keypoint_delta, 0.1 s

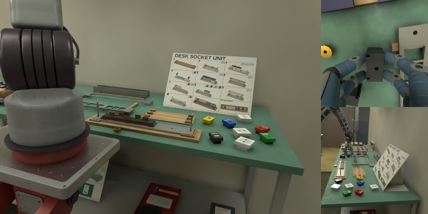R -462 287 925, 0 100 0, 41 0 91, 27, tips 18 -20 147, 18 23 147, -18 21 147, -18 -22 147. Base. Camera 322, 1 30 95, 100 -4 0

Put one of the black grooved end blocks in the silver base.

R500500500506500514494500486t500507497i500492498m500491497r500508498
